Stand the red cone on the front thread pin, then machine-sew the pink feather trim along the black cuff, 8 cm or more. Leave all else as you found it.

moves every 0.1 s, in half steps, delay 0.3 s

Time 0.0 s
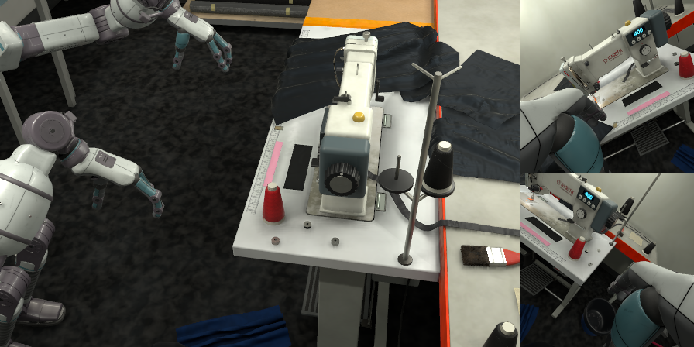C542 R411732484500600501599500489119t521486652i530630654m506630655e330733403 L444721615500600500401500512119t522514652i530370654m506370654e359727697

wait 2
R499502502502500501500
R498502507505502503500
R495504512509502502500e495494495
R492506515511502503500e488490489
R488508518516504506500e486488487
R488508524521506509500e489492491
R485508529524506510500e489490491
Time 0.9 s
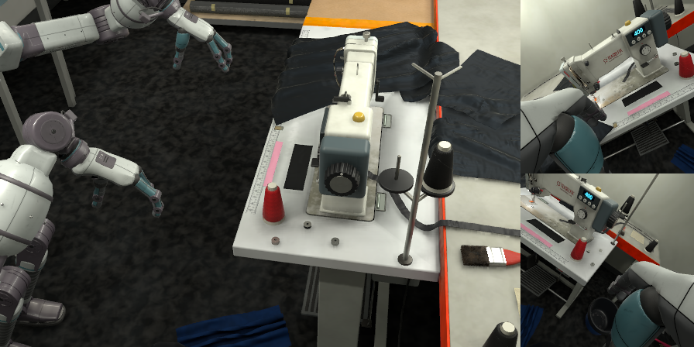C542 R411733486499600505599502488119t521486652i530630654m506630655e330733403 L444721615500600500401500512119t522514652i530370654m506370654e359727697

R480508533526508511500e484488488
R477508536531510514500e482486487
R473506537534514517500e479484485
R470506540538516523500e476484482
R468502542541518526500e474480481
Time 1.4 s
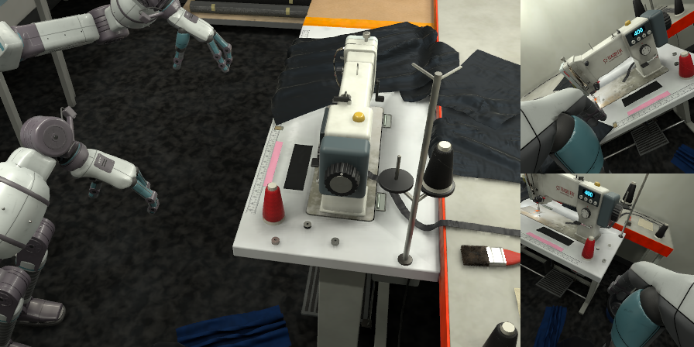C542 R406734494491597525598513484119t521486652i530630654m506630655e327730400 L444721615500600500401500512119t522514652i530370654m506370654e359727697

R466498543544522529500e472480481
R464492541545526533500e470480482
R462486542546530539500e470480482
R463482540550532544500e465478481
R465476537551536548500e463476481
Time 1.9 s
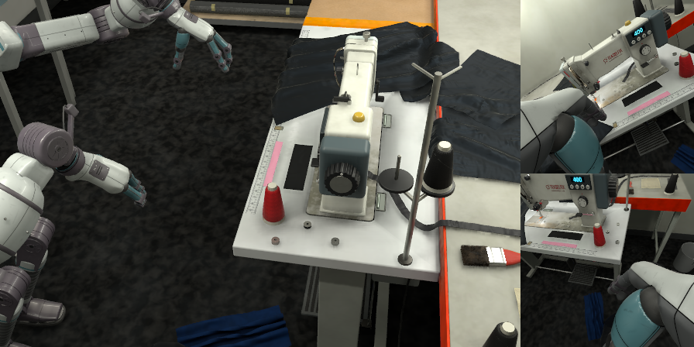C542 R399734506480581555590537478119t521486652i530630654m506630655e321725396 L444721615500600500401500512119t522514652i530370654m506370654e359727697

R470470532551540554500e461476480
R472464527550542558500e462476482
R479460521552544564500e457476481
R487458514551548571500e458474483
R495456505551550575500e456474484
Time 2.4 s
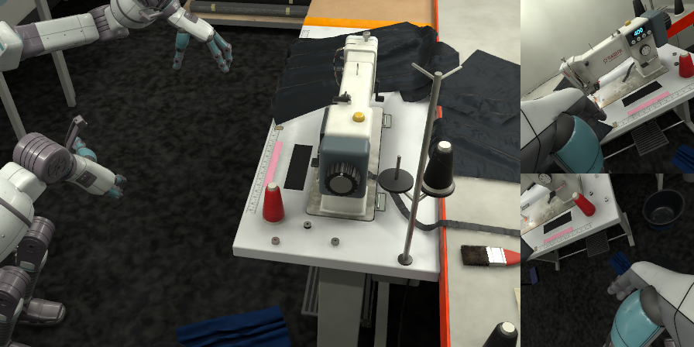C542 R389726518480535591555581481119t521486652i530630654m506630654e312719391 L444721615500600500401500512119t522514652i530370654m506370654e359727697

R503454497550550579500e456474485
R509456489551550583500e452476485
R517460480552550587500e450476485
R525466470553550591500e448478486
R529470463554550593500e449478490
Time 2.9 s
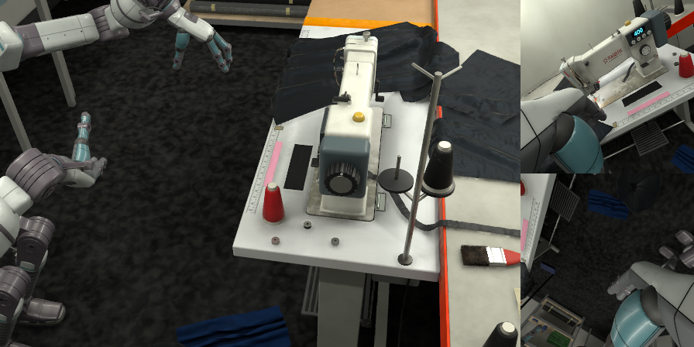C542 R389713520516488598491599513119t521486652i530630654m506630654e302713387 L444721615500600500401500512119t522514652i530370654m506370654e359727697

R532478453554548595500e450478491
R533484447554546595500e447478490
R533494441556546594500e445480491
R534500436558546594500e448480494
R531506433562544593500
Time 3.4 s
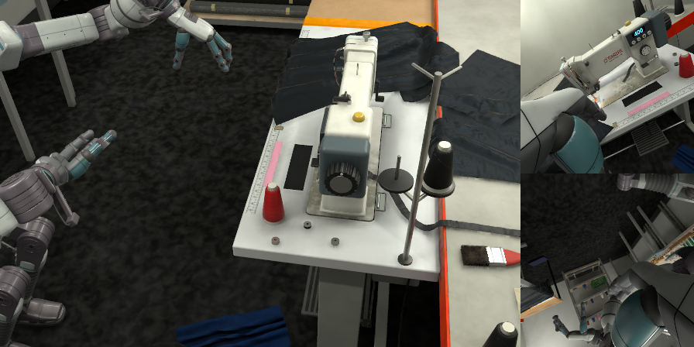C542 R398705510570484569444548568119t521486652i530630654m506630654e289707384 L444721615500600500401500512119t522514652i530370654m506370654e359727697

R526512430563542590500
R523520427565540588500
R518524426563540584500
R514528425565540581500
R509532429566540577500
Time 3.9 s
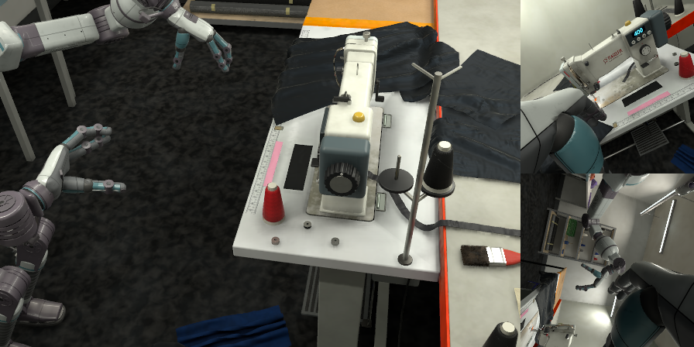C542 R406708491589525538473462588119t521486652i530630654m506630654e276702383 L443721615500600500401500512119t522514652i530370654m506370654e359727697

R505534430564540571500
R501536431563540567500
R498536434562538563500
R494536437560538558500
R491536440557536552500
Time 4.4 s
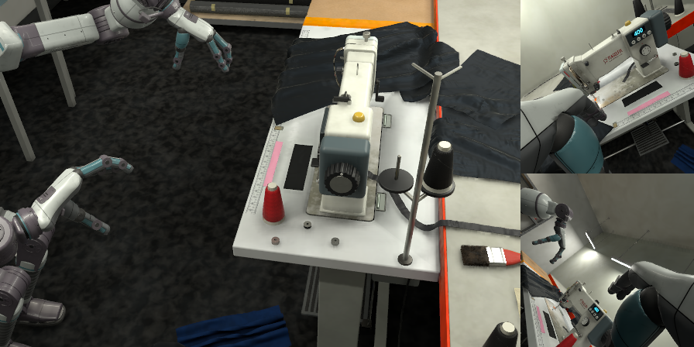C542 R408718473570562537542424549119t521486652i530630654m506630654e263698383 L444721615500600500401500512119t522514652i530370654m506370654e359727697

R487536441556536551500e460492507
R483536447551534548500
R483534455546532543500
R485532461542530538500
R484530465537526533500
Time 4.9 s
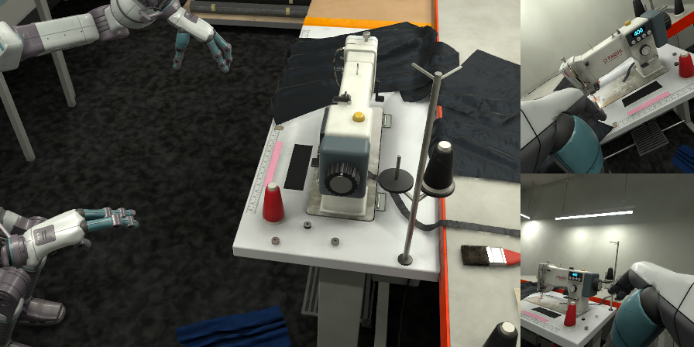C542 R404728458551568553583445491119t521486652i530630654m506630654e253697384 L444721615500600500401500512119t522514652i530370654m506370654e359727697

R483528470533524528500
R484524473528522525500e478506504
R486520481524518520500e482504503
R489516484519514515500e488500503
R492514486514512513500e490498503
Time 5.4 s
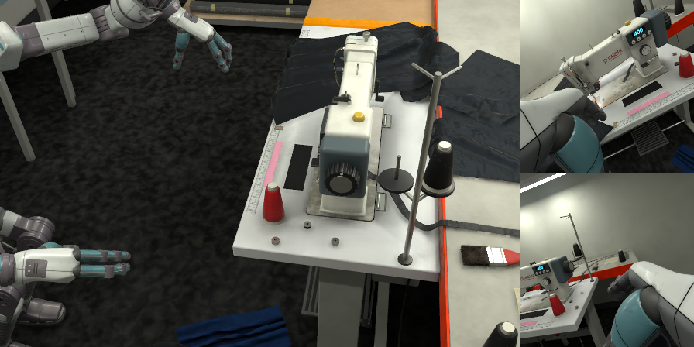C542 R400736449545561565588482456119t521486652i530630654m506630654e246694385 L444721615500600500401500512119t522514652i530370654m506370654e359727697

R493510491509508510500
R497504497
R499502498501500502500
hold
hold
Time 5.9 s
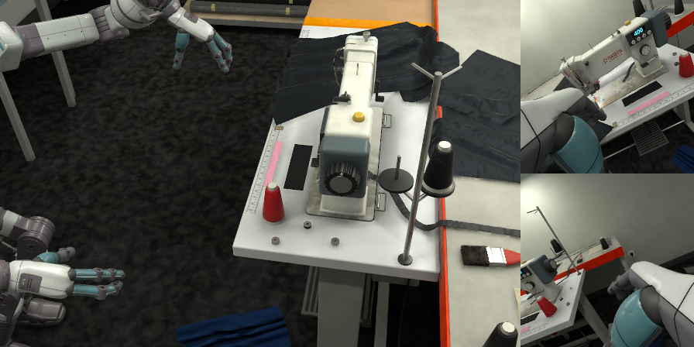C542 R397739446545557568584499445119t521486652i530630654m506630654e243694386 L444721615500600500401500512119t522514652i530370654m506370654e359727697

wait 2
L496502499502504499500e495490505
L488504495504512499500e486482516
L480506495506520498500e478474525
R498500501 L473510493506526498500e470466532
L465516493506530500500e460458541
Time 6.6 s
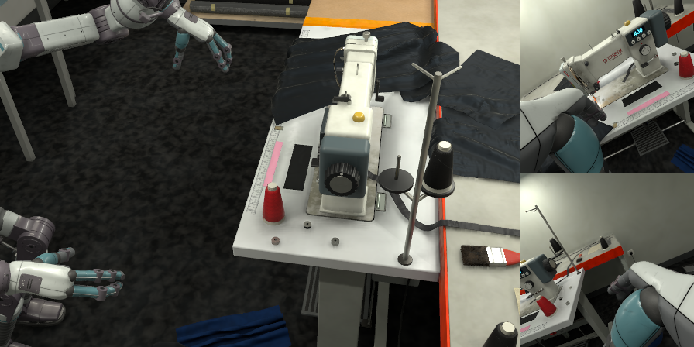C542 R397739445545557568584500445119t521486652i530630654m506630654e243694386 L443721615500600500401500513119t522514652i530370654m506370654e358726697

L455522496506534500500e452452543
L448528500504536501500e442452546
L444530501501536502500e433450548
L441532504499534502500e430452545
L439534505495530504500e425456544
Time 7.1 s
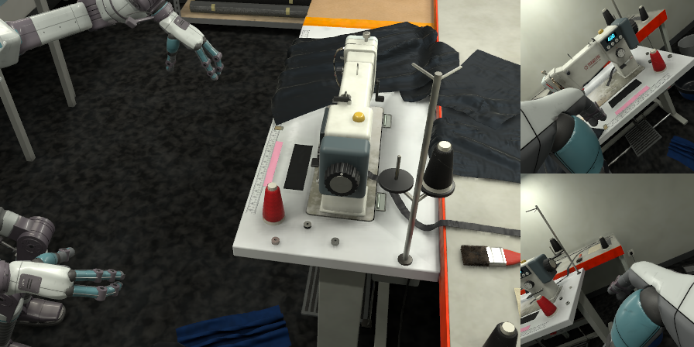C542 R397740446545557568584500445119t521486652i530630654m506630654e243694386 L436725614501600507407499536119t522514652i530370654m506370654e350717706

L440532507493526504500e429464537
L444528508493522504500e434470531
L452522507493518504500e443472525
L462516505490514503500
L474512503492508502500
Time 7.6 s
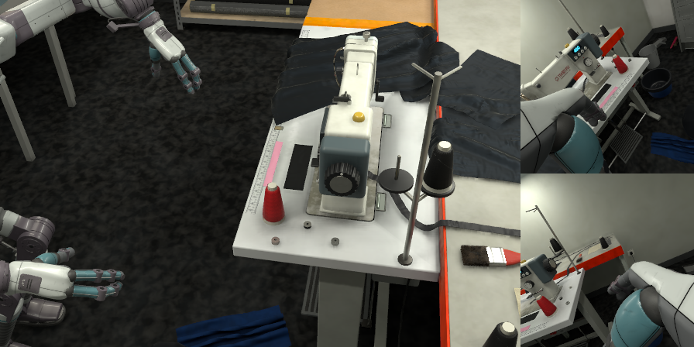C542 R397740446545557568584500445119t521486652i530630654m506630654e243694386 L421733615502600506420498560119t522514652i530370654m506370654e333706717

L486508502
hold
hold
hold
hold
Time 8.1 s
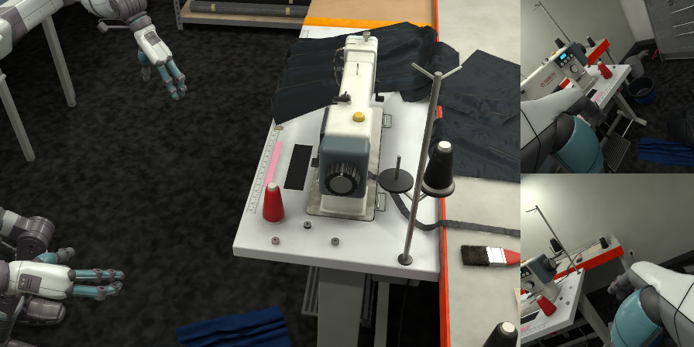C542 R397739446545557568584500445119t521486652i530630654m506630654e243694386 L412737616501600500427500568119t522514652i530370654m506370654e322702721

hold
B502502499
B505506498
B508510497
B511514497
B514517496
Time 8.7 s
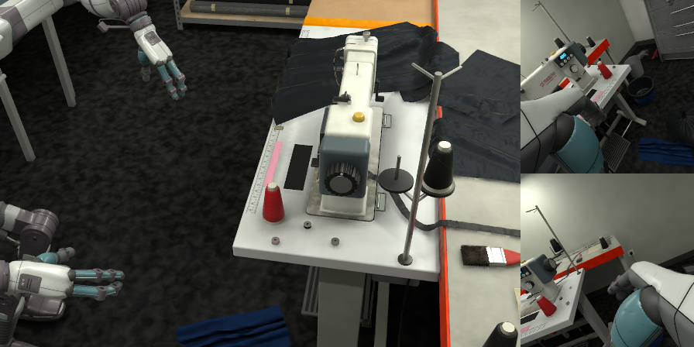C542 R397739446545557568584500445119t521486652i530630654m506630654e243694386 L412737616500600500427500568119t522514652i530370654m506370654e322702721

B517520495
B520523493
B523527493
B525530492
B527532492
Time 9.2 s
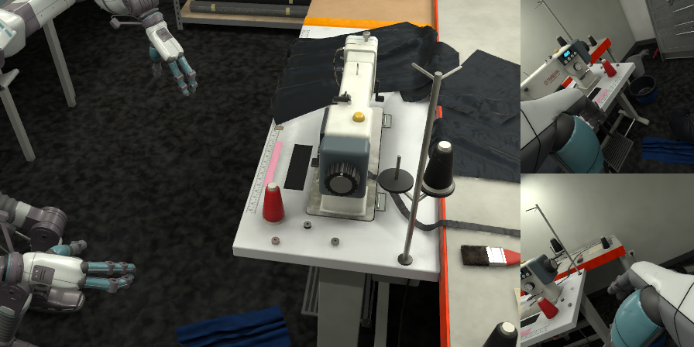C542 R402739450546557568583500444119t521486652i530630654m506630654e247694393 L419737620500600500428500569119t522514652i530370654m506370654e332702727

B528534491
B530536490
B531537490
B533538489
B534540489
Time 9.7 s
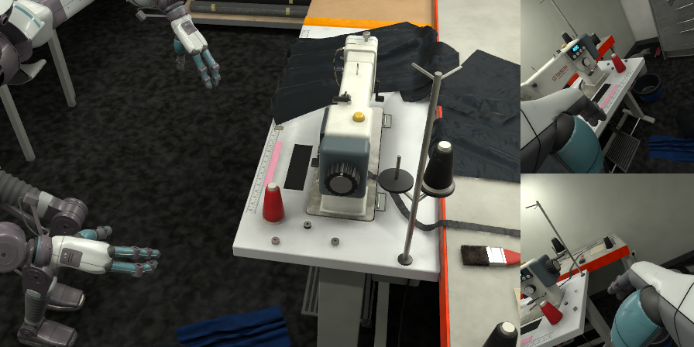C542 R416739461548557566581500441119t521486652i530630654m506630654e258694407 L438737630500600500430500572119t522514652i530370654m506370654e351702739

B534541489
B534541489
B534540489
B534540489
B533539490
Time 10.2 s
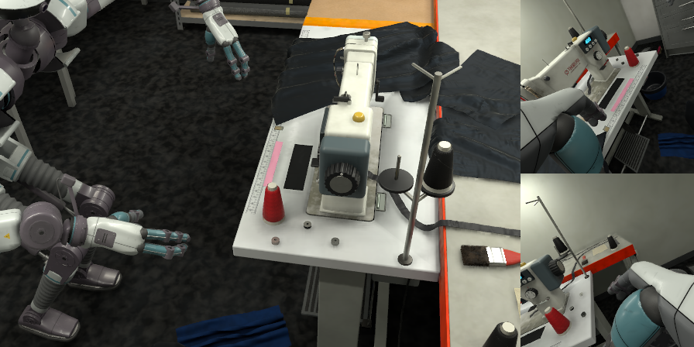C542 R431739473551558564579500438119t521486652i530630654m506630654e271694425 L460737641500600500433500574119t522514652i530370654m506370654e377702753

B532538490
B531537490
B530535490
B528533491
B525530492
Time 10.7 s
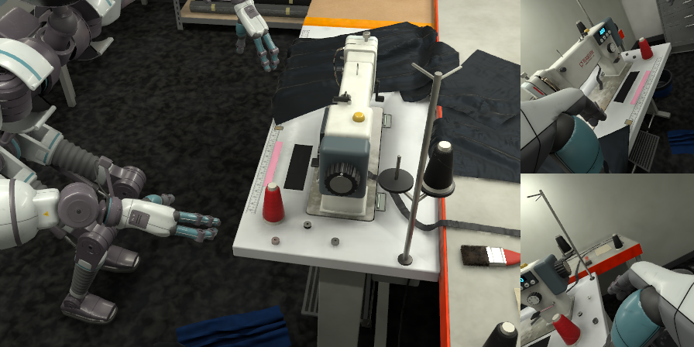C542 R447739485553558562576500435119t521486652i530630654m506630654e285694443 L483737651500600500436500577119t522514652i530370654m506370654e404702766

B523527493
B521525494
B518522494
B515518495
B512515496
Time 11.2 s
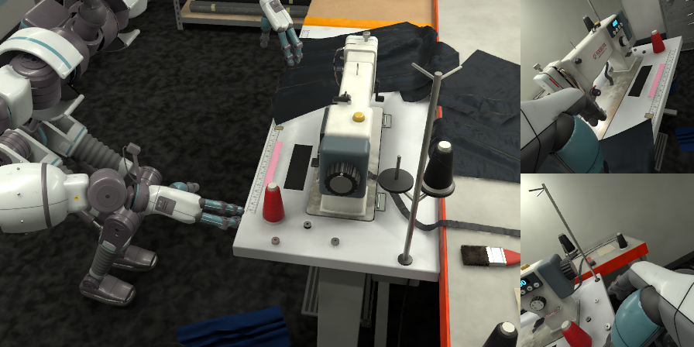C542 R459739492555558561575500433119t521486652i530630654m506630654e298694457 L499737658500600500438500579119t522514652i530370654m506370654e427702776

B509511497
B506507498
B503504499
hold
hold
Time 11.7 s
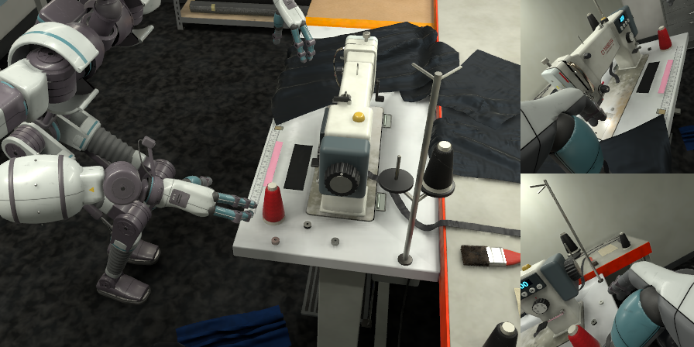C542 R467739497556558560573500432119t521486652i530630654m506630654e304694464 L509737662500600500439500580119t522514652i530370654m506370654e439702781

hold
hold
hold
R507504505t500501500i500499500m500499500 Lt500499500i500501500m500501500
R515510513t500504501i500496501m500496500 Lt500496501i500504501m500504500
R528518526t500507501i500493501m500492500 Lt500493501i500507501m500508500
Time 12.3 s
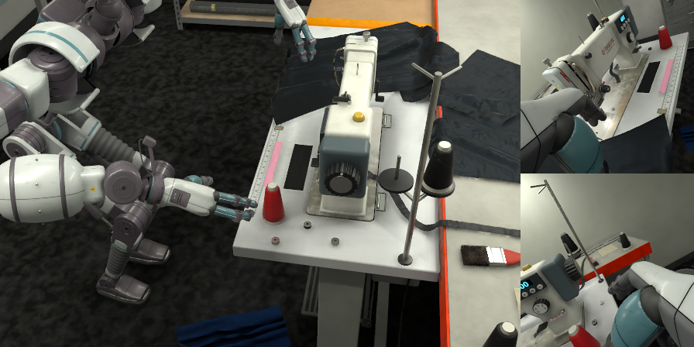C542 R467739497556557560573500432119t521486652i530630654m506630654e305694465 L510737663500600500440500580119t522514652i530370654m506370654e440702782

R541526536t500509501i500491501m500490500 Lt500491501i500509501m500510500
R548530544t500510500i500490500m500489500 Lt500490500i500510500m500511500
R547530542500502500500t500511500i500490500m500489500 Lt500489500i500510500m500511500
R535522532t500511500i500490500m500489500 Lt499489500i500510500m500511500
R523514520t500506500i500490500m500490500 Lt499489500i500510500m500511500
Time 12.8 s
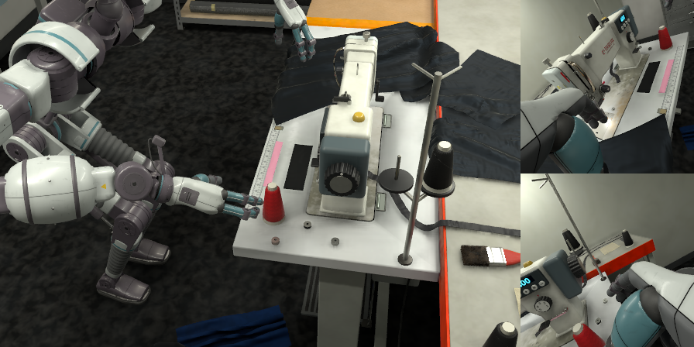C542 R471742501556557560573500432112t522492653i530624655m506625654e312697462 L510737663500600500440500580112t522508653i530376655m506376654e440702782

Rt500506500i500496500m500495500 Lt500489500i500511500m500511500
R502502504t500504500i500497500m500496500 Lt500489500i500511500m500511500
Rt500509500i500497500 Lt500497500i500501500m500501500
Rt500501500i500500499m500499500 Lt501487499i500507499m500504499
Rt500504500i500498500m500498500 Lt500501500i500502500m500502500
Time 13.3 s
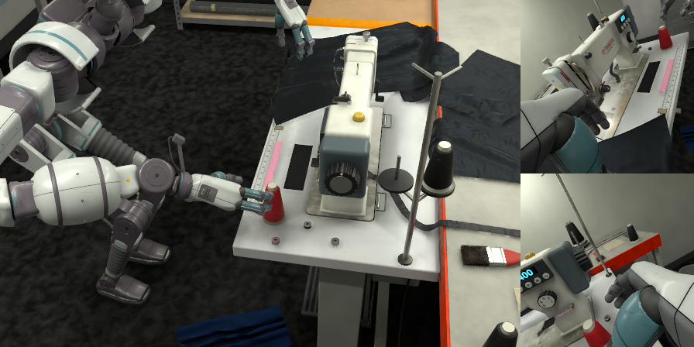C542 R481748509556557560573500431081t522506653i530607655m506608654e324700459 L510737663500600500440500580078t521492653i530393655m506393654e440702782

Rt500498500i500501500m499500500 Lt500501500i500501500m500501500
Rm499500500 Lt500503500i500499500m500501500
R504504503m500501500 Lm500501500
R508510507 Li500501500
R514520515
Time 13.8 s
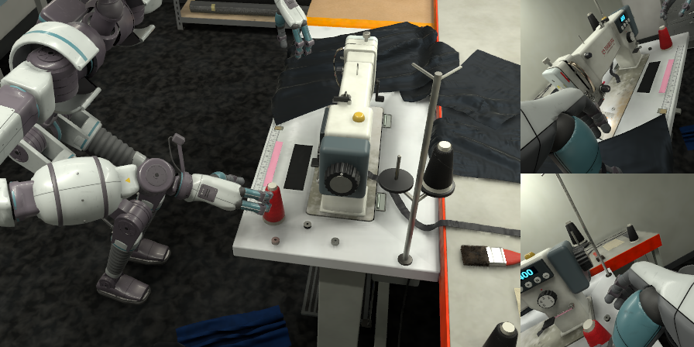C542 R481748509556557559573500431073t522512653i530605654m506605654e324700459 L510737663500600500440500580059t522481653i530402655m506401654e440702782

R521528521
R526534527
R527536529
R526534527
R526532525
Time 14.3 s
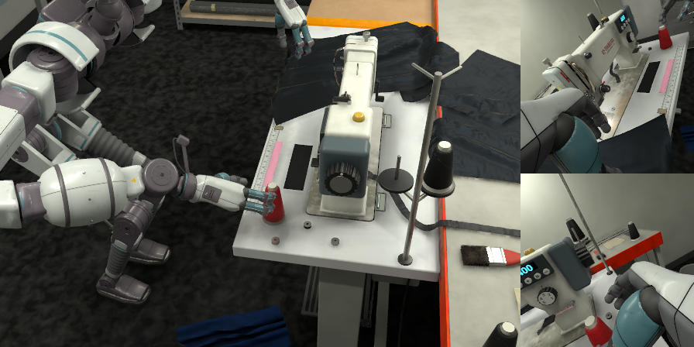C542 R483751512556557559573500431075t522511653i530606655m506606654e328701457 L510737663500600500440500580061t522483653i530402655m506402654e440702782

R520524519
R512516512
R505506506
hold
R500500500
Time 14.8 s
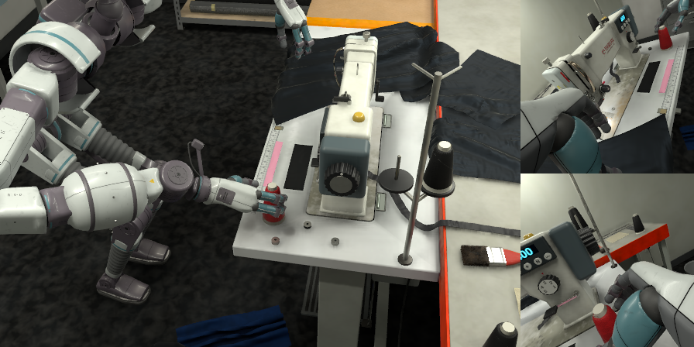C542 R490760519557557560573500431075t522511653i530606655m506606654e340705456 L510737663500600500440500580060t522483653i530402655m506402654e440702782

hold
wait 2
Rt500503500i500497500m500497500
Rt500505500i500495500m500495500
Rt500505500m500495500
Rt500505500i500495500m500495500
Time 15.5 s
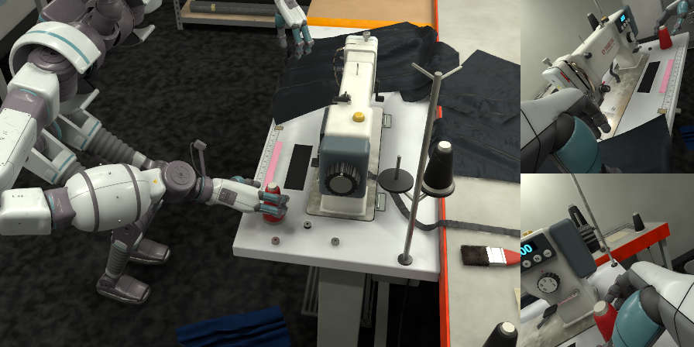C542 R491761519557557559573500431075t522511653i530606655m506606654e341705456 L510737663500600500440500580060t522483653i530402655m506402654e440702782

Rt500504500i500495500m500495500
Rt500504500i500495500m500495500
Rt500504500i500495500m500495500
Rt499504500i500495500m500495500
Rt499504500i500495500m500495500
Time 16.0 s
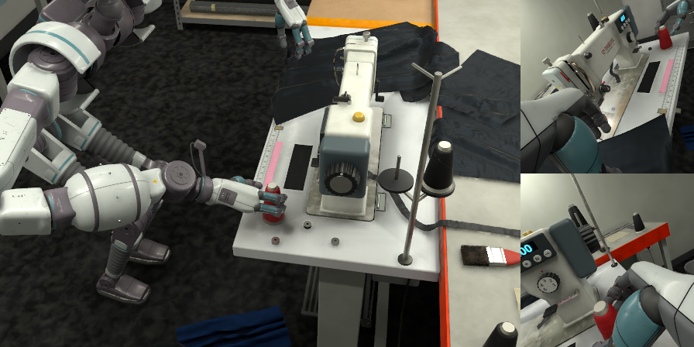C542 R491761519557557559573500431060t522517653i530598655m506598655e341705456 L510737663500600500440500580060t522483653i530402655m506402654e440702782

Rt500504500i500495500m500495500
Rt500504500i500495500m500495500
Rt500504500i500495500m500495500
Rt500504500i500495500m500495500
Rt500504500i500495500m500495500
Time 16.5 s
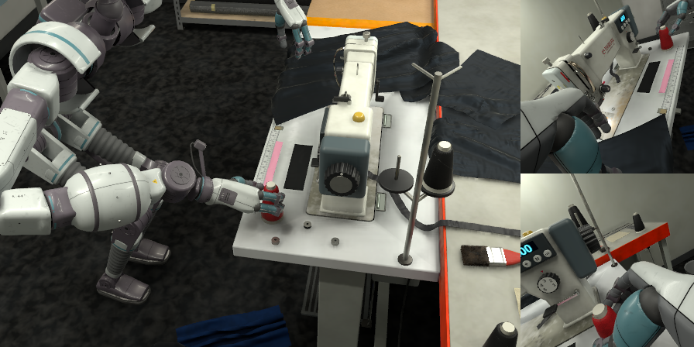C542 R491761519557557559573500431047t521523653i530591655m506591655e341705456 L510737663500600500440500580060t522483653i530402655m506402654e440702782

Rt500504500i500495500m500495500
Rt500499500i500494500m500500499
R500500500501500502500t500506499i500497499m500498499
Rt501513497i500494498m500496498
Rt501521496i500491497m500494499
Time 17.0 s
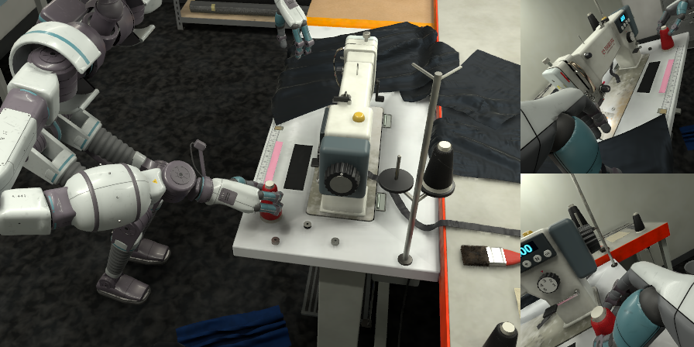C542 R491761519557557559573500431038t521526654i530584655m506585655e341705456 L510737663500600500440500580060t522483653i530402655m506402654e440702782

Rt501519496i500490497m500494498
Ri500489497m500493498
R500500500
hold
hold
R500490500
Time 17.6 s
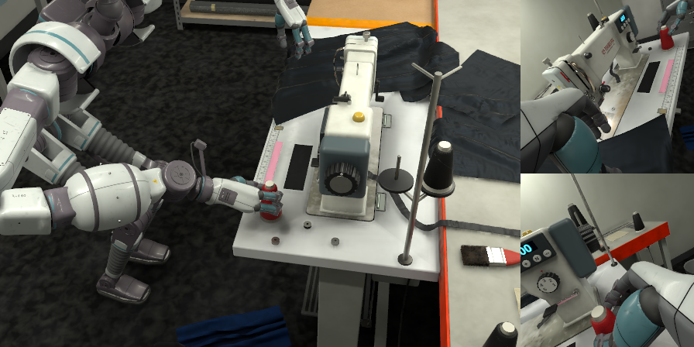C542 R491761519556557560573500431036t522528653i530583654m506585654e341705456 L510737663500600500440500580060t522483653i530402655m506402654e440702782

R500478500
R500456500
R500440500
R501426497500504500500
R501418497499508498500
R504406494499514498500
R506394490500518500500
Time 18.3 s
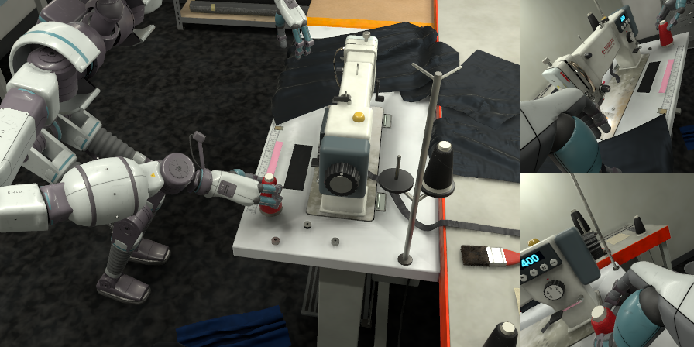C542 R491753519556557560572501431035t521528653i530583654m505585654e339704456 L510737663500600500440500580060t522483653i530402655m506402654e440702782

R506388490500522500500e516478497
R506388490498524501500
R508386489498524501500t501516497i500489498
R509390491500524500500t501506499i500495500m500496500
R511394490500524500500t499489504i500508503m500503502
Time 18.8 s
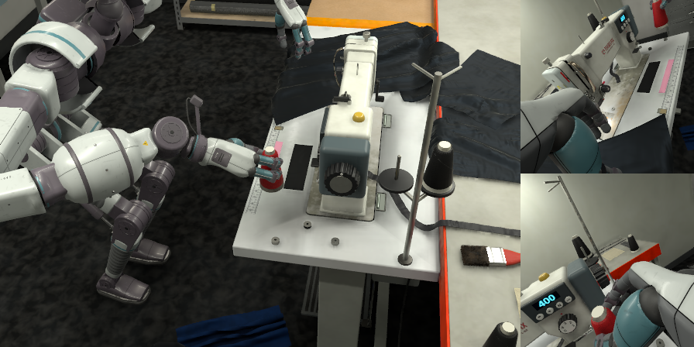C542 R492731517563557553565500424035t521528653i530583654m505585654e339700456 L510737663500600500440500580060t522483653i530402655m506402654e440702782

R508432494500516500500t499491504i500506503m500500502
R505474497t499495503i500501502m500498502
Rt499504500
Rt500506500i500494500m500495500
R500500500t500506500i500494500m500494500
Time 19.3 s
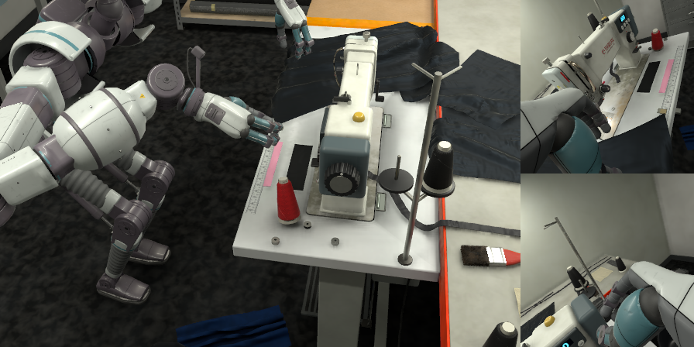C542 R494702514572558538547500412019t522538653i530577654m506579654e349695455 L510737663500600500440500580060t522483653i530402655m506402654e440702782

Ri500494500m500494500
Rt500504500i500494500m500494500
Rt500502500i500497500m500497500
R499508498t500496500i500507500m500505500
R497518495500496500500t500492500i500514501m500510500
